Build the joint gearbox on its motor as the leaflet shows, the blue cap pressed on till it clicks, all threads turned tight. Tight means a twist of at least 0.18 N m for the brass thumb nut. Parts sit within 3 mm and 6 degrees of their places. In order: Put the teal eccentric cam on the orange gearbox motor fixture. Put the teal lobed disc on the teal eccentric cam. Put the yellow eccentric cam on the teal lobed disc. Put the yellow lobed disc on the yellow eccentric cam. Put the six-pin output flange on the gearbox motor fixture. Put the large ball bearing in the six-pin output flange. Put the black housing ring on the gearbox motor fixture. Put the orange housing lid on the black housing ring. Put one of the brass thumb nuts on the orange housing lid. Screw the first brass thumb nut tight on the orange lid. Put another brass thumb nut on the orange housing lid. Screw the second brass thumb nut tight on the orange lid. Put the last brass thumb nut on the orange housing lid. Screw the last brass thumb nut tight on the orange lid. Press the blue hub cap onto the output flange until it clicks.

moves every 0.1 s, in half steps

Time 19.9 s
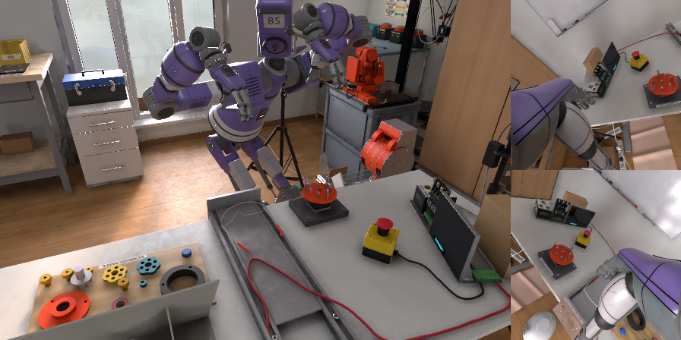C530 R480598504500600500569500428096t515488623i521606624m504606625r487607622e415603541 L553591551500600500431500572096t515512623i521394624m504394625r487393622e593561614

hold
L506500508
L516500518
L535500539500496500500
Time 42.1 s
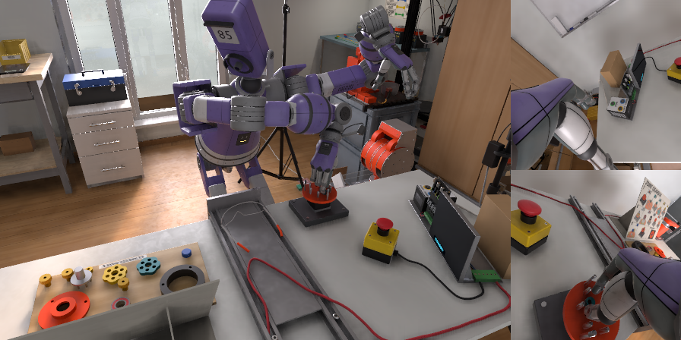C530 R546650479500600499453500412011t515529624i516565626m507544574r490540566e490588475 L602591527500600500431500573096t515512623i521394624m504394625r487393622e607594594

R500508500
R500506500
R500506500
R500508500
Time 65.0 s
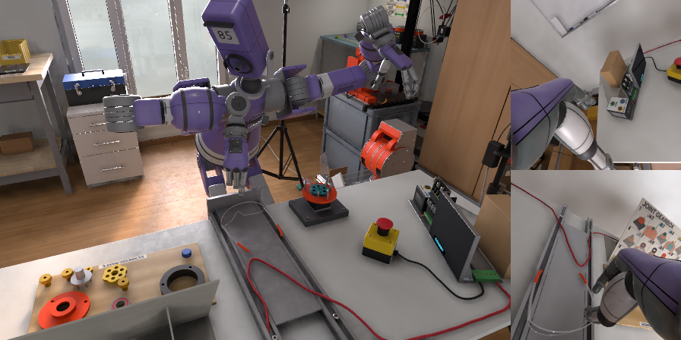C530 R481636456498600500494500400011t515528624i516564625m506543573r490540565e410585469 L602591527500600500431500573096t515512623i521394624m504394625r487393622e607595593

R377500449500570500500t500504499i500497499
R376500447500572500500t500499501i500503501m500500501r500500501
R378502447500570500500t500502500i500498500
R378502447498568501500t501505499i501494499m500500498r500500498e449524535
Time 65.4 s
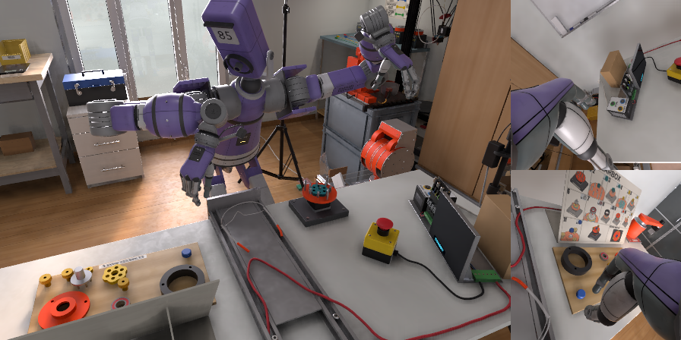C530 R456636446500600501447501415011t515529624i515565625m506543574r490540566e396591476 L602591527500600500431500573096t515512623i521394624m504394625r487393622e607595593

R380500449498568501500t500499500i500501500m500500501r500500501e457518533
R377500449498568501500t500497501m500500501r500500501e460516533
R380502449498564501500i499505501r500500501e466510531
R378500447498560501500e472502529
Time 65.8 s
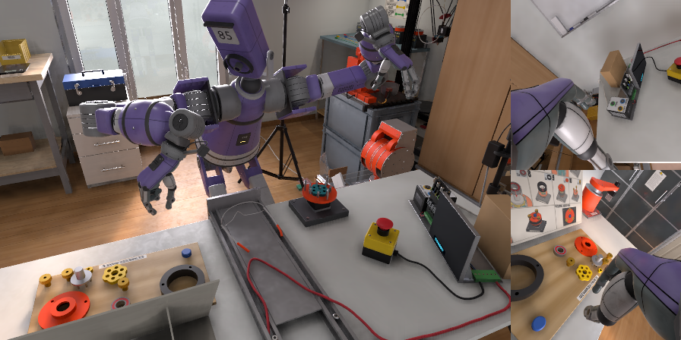C530 R431636435500600501415501448013t515527624i515566625m506543574r490540566e387594484 L602591527500600500431500573096t515512623i521394624m504394625r487393622e607595593

R377500446498558501500e480498523
R376502447498554501500e487502515
R378502447498548501500
R380514449498542501500
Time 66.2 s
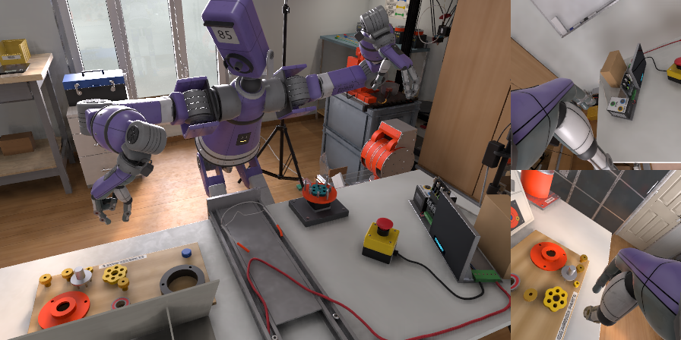C530 R405636425501600501402501482014t515526625i515567625m506543574r490540566e384595488 L602591527500600500431500573096t515512623i521394624m504394625r487393622e607594594

R389540452498534501500e496526498
R411568463498524504500e498530497
R440592475
R472596486
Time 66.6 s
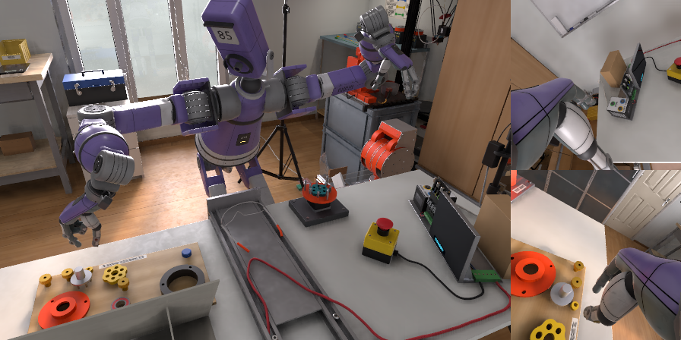C530 R390651418500600501400500496014t515526625i515567625m506543574r490540566e383600487 L602591527500600500431500573096t515512623i521394624m504394625r487393622e607595593

R489586493498500501500
R496564498
R500542500
R500524500
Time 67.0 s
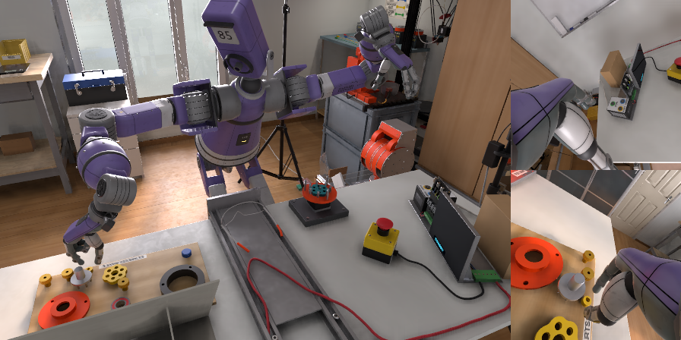C530 R389663418500600500400500496014t515526625i515567625m506543574r490540566e383603487 L602591527500600500431500573096t515512623i521394624m504394625r487393622e607595593

R502510499
hold
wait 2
R498502501500502500500
R496504501500506500500
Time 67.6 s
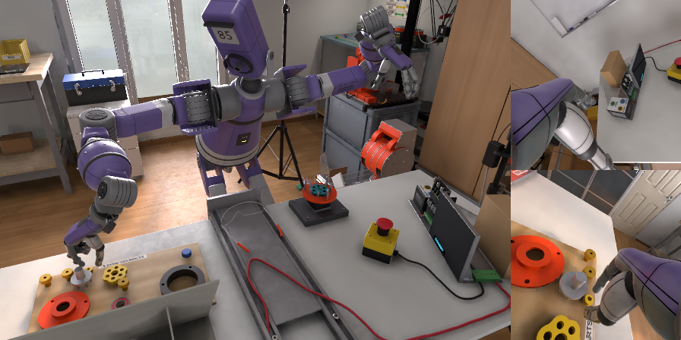C530 R389664418500600500400500496014t515526625i515567625m506543574r490540566e383603487 L602591527500600500431500573096t515512623i521394624m504394625r487393622e607595593

R493508501500510500500
R493510498500510500500
R492510499500510500500
R496508501
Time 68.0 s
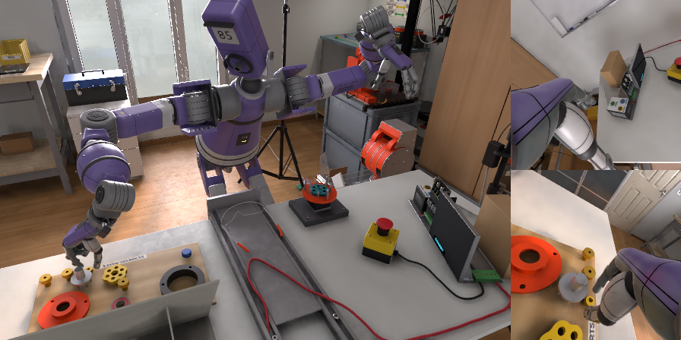C530 R388666418500600500400500503014t515526625i515567625m506543574r490540566e384603485 L602591527500600500431500573096t515512623i521394624m504394625r487393622e607595593

R498508501
R500508500
R500508500
R500506500500502500500
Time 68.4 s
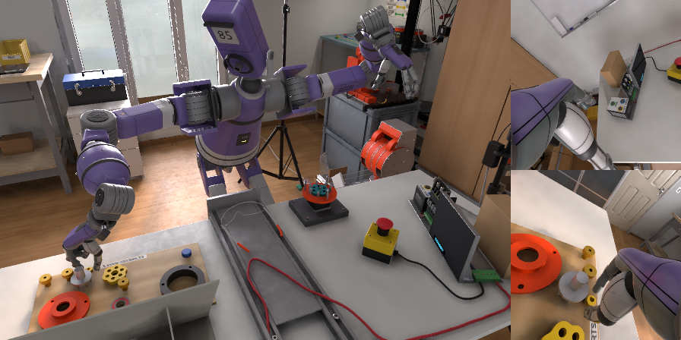C530 R387667418500600500400500504014t515526625i515567625m506543574r490540566e384604485 L602591527500600500431500573096t515512623i521394624m504394625r487393622e607595593

R500508500
R500508500
R500508500
hold
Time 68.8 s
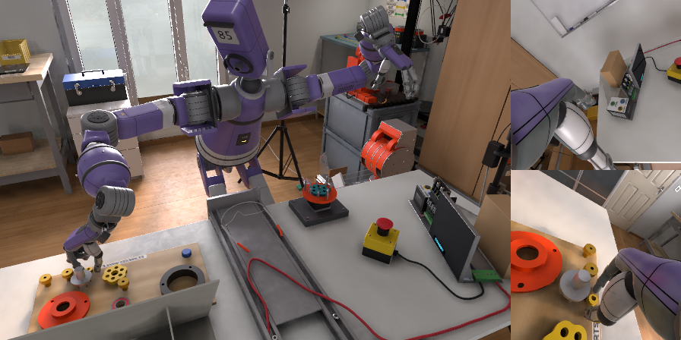C530 R387669418500600500400500505014t515526625i515567625m506543574r490540566e385604485 L602591527500600500431500573096t515512623i521394624m504394625r487393622e607595593

R500500500
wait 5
Rt500505500i500497500
Rt500506500i500495500
Rt500506500i500495500
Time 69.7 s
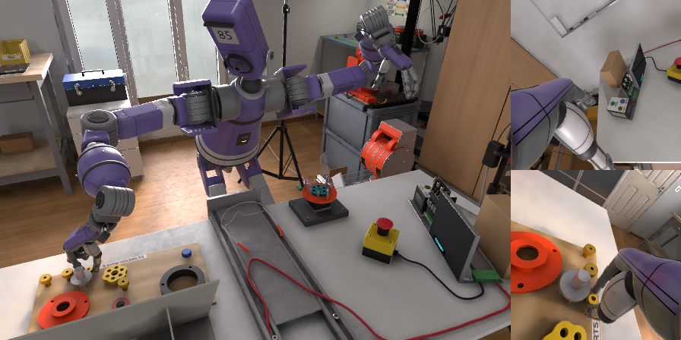C530 R387669418500600500400500505008t515531625i515565626m506543574r490540566e385604485 L602591527500600500431500573096t515512623i521394624m504394625r487393622e607595593

Rt500505500i501494500
Rt500505500i501494500
Rt500505500i501493500
Rt500503499i500495498m500500499
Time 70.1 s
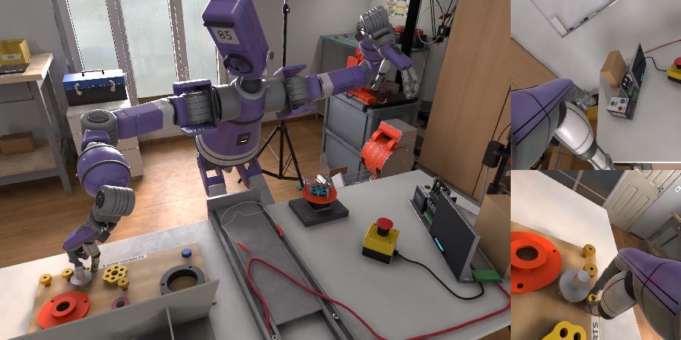C530 R387668418500600500400500505004t515534625i515562627m506543574r490540566e385604485 L602591527500600500431500573096t515512623i521394624m504394625r487393622e607595593

Rt500504498i501493497m500500497r500500498
Rr500500497
Ri501495498m500500497r500500497
Ri501496499m500500497r500500497
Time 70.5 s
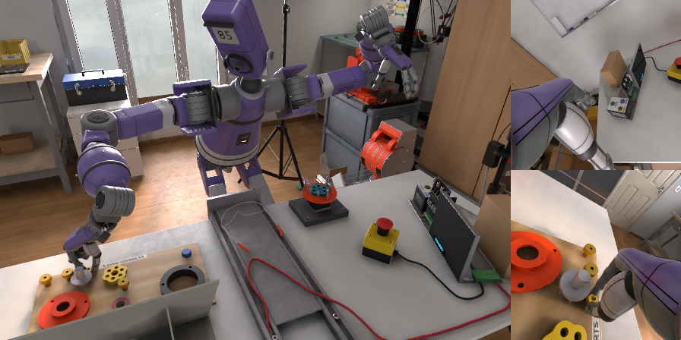C530 R387669418500600500400500505004t515533624i516561625m506543571r490540563e385604485 L602591527500600500431500572096t515512623i521394624m504394625r487393622e607595593

hold
hold
R500486500
R500468500
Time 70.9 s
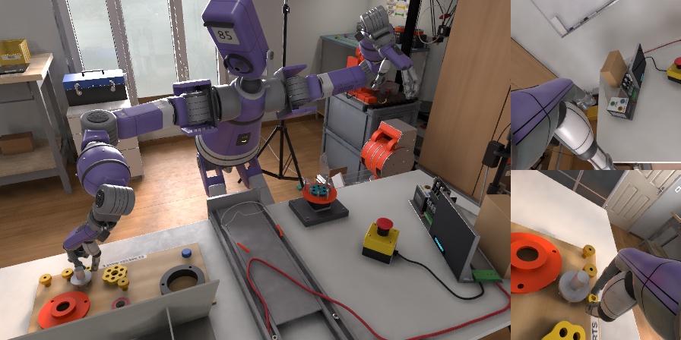C530 R387667418500600500400500505004t515533624i516561625m507543569r490540561e385604485 L602591527500600500431500573096t515512623i521394624m504394625r487393622e607595593

R503440500
R511422501500498500500
R550438512500490500500
R591470523500482500500
